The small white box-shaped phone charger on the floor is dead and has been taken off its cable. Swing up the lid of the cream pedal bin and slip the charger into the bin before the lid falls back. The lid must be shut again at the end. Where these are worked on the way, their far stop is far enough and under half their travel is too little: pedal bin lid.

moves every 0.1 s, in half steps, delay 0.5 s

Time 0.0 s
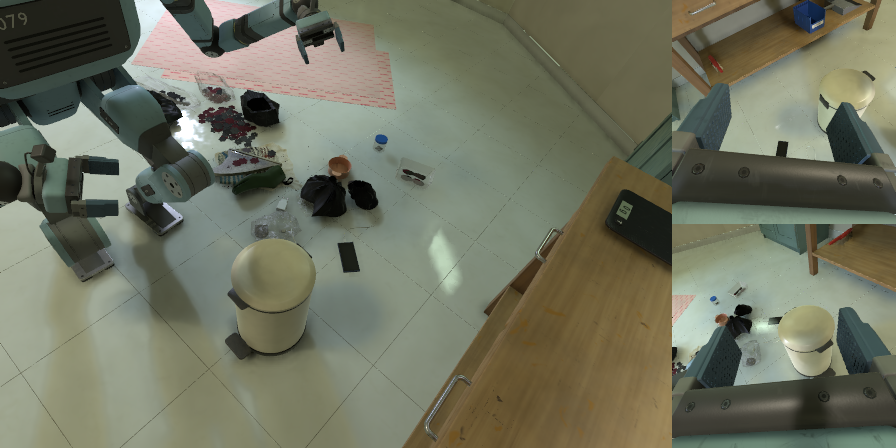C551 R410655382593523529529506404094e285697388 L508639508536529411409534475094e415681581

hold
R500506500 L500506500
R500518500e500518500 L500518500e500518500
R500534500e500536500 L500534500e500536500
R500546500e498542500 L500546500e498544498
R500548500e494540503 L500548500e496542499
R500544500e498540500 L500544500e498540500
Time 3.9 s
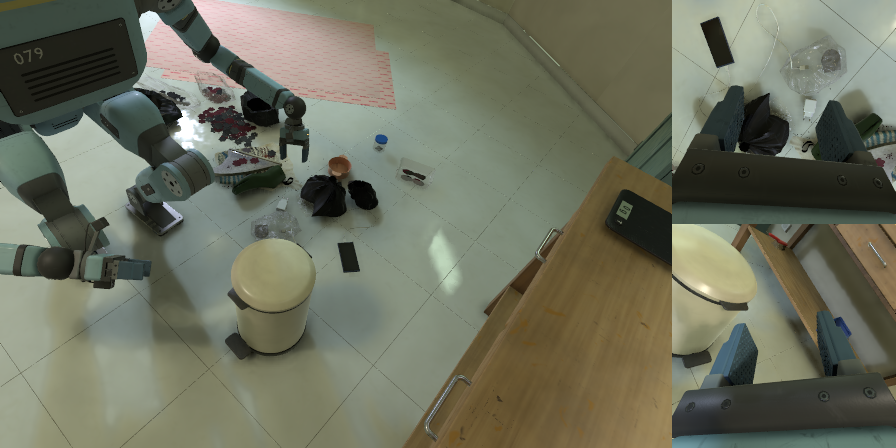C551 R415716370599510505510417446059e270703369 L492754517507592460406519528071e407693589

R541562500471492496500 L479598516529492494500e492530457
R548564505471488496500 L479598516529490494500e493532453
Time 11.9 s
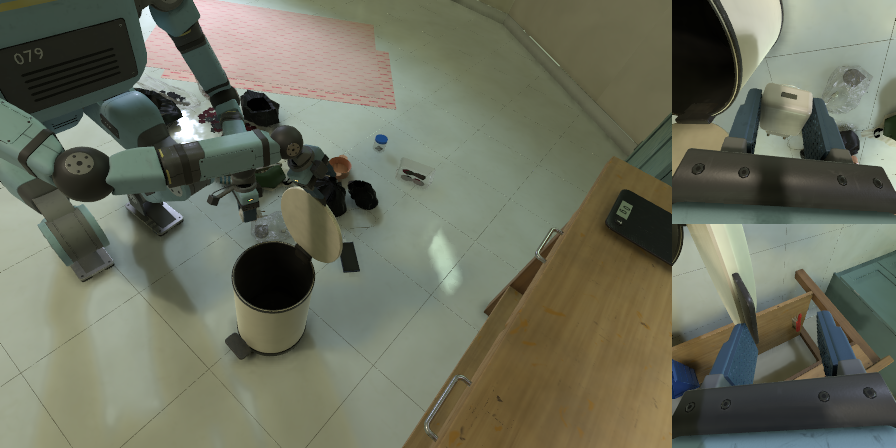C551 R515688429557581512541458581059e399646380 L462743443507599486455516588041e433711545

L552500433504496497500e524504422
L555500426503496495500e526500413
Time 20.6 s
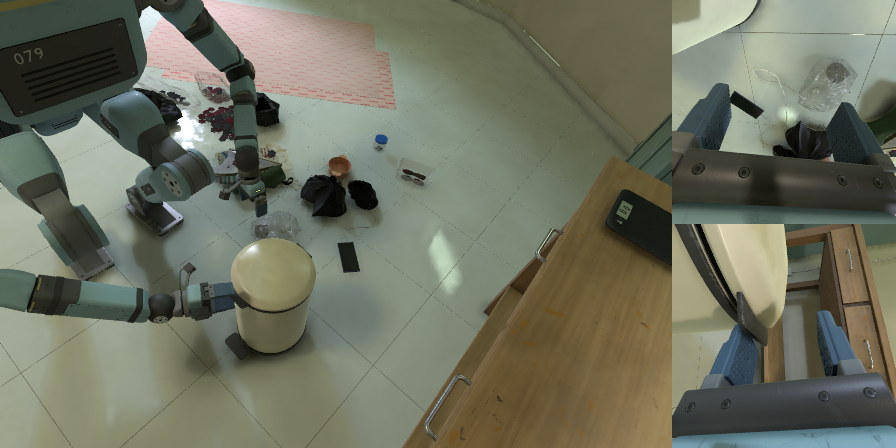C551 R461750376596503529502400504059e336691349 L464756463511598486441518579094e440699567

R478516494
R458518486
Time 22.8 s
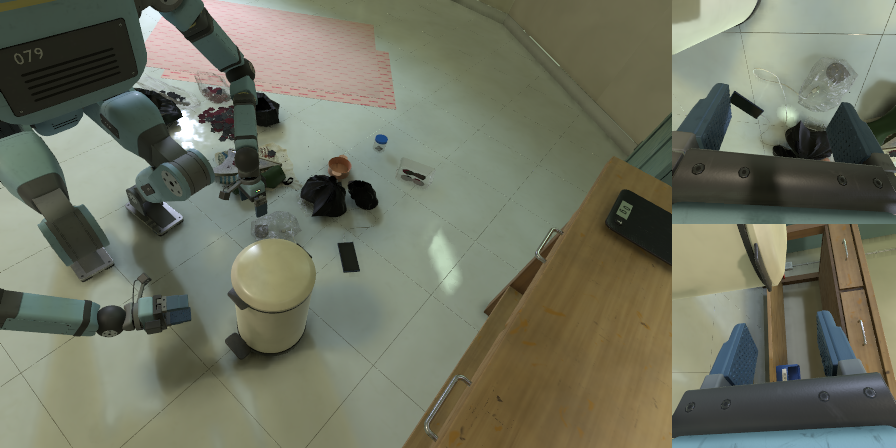C551 R435749366596504528503400502059e311687338 L464756463511598486441518579094e440699567

done
